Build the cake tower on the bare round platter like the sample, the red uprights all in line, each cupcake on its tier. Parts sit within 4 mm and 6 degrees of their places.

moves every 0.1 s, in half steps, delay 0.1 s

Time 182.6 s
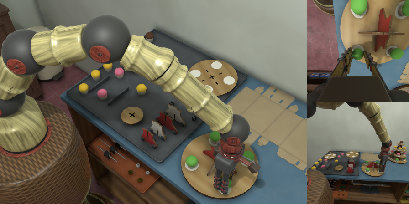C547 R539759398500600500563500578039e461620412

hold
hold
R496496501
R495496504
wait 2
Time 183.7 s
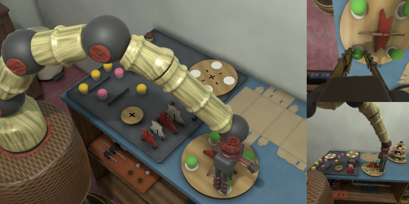C547 R539760398500600500563500578039e461620412

R498506501
R498502501500500500512
hold
hold
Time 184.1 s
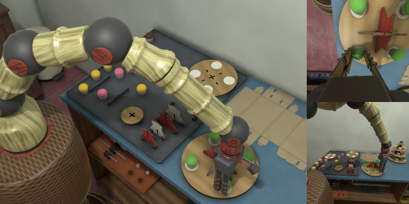C547 R539762399500600500563500578039e462621412

hold
hold
hold
hold
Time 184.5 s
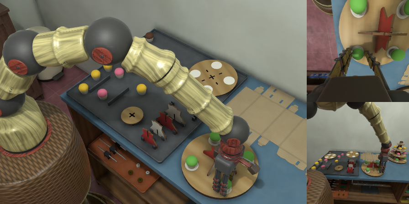C547 R539762398500600500563500578051e462621412

hold
R496486501
R496468501
R497438499
R496416501
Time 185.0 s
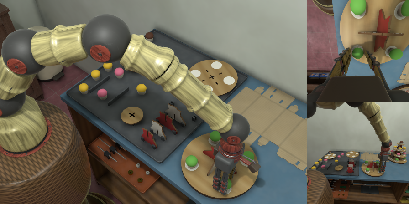C547 R539756399500600500563500578051e460617412

R496400514
R493400534
R493424566500496500500
R492460594500494500460
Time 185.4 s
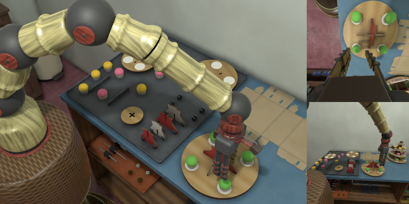C547 R539737405501600500562500579051e452607417

R489496609501494502460
R491512611501496502460
R489522609501496502500
R489522609502494499460
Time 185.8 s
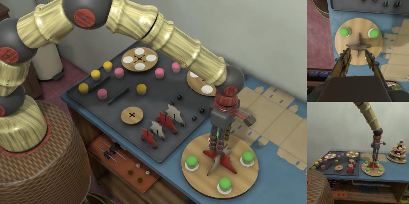C547 R537739428499600499559501581042e452606428

R489522609502494499460
R489520609502496499466
R489522609502496499500
R489520611502494499500
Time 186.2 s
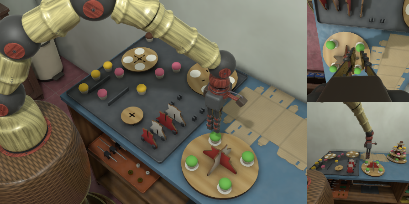C547 R535744451500600499556501583011e453608439

R489520611502494499500
R489522609502494499500
R489522609
R489520609502496499500
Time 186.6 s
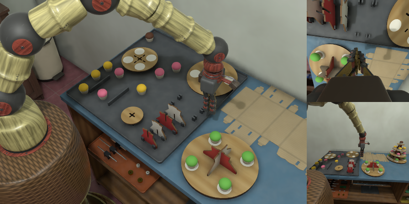C547 R533750474500600499553501585000e455613451

R489520609502494499500
R491520609502494499500
R489522609502496499500
R491520609501496497500
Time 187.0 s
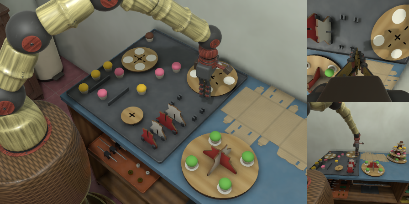C547 R531755497499600499550501587000e455619464

R490518603501496497500
R490514590502496499500
R492510564502496499500
R495506540
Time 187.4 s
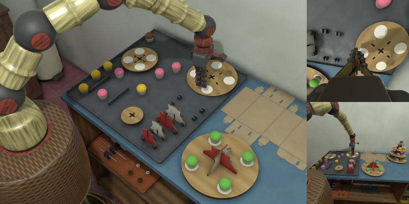C547 R529759515500600499547501588000e455625474

R498500518
hold
hold
hold
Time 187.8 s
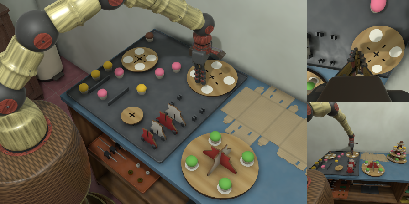C547 R529759518500600500547500588000e455626475

hold
hold
R496510501
R496522501
R496532499501500502500
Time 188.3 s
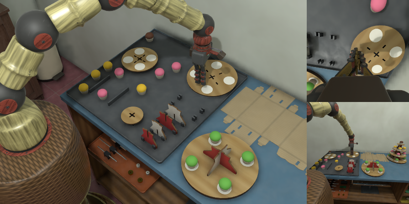C547 R529762518500600500547500588000e456628475

R498530501
R497524497
R492516494
R487506487
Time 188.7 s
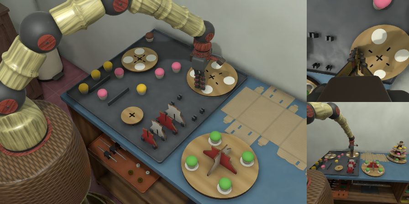C547 R529767518500600500547500588000e458631476

R479506482
R478506478
R478506480
R487504487
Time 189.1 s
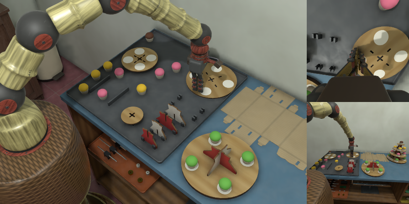C547 R526768514500600501547499588000e457629474

hold
hold
R495494497
R495482497500500500540
R496462499503502497540
